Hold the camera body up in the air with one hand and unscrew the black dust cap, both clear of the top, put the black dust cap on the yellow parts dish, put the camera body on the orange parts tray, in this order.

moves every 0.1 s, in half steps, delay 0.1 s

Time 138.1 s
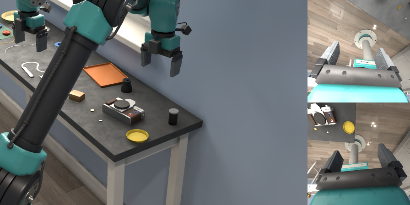C529 R511662602499600500581501442094 L405673654500600500581500441094

hold
L510504500500506497500
L527510501499516496500
L544518501501526494500
L554522501501532492500
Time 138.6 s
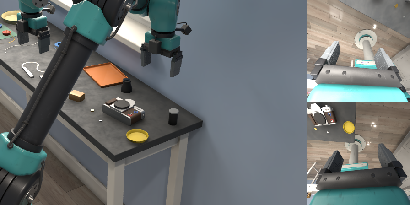C529 R511662602499600500581501442094 L409674654502600499576498435094

L558522499501534492500
L559522500501534492500
L559524500500534490500
L559524500500534490500
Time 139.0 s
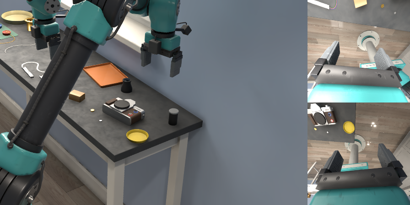C529 R511662602499600500581501442094 L422679654508600499556494418094

L562522501502536489500
L559524500502536489500
L559524500500536490500
L558522499501534492500
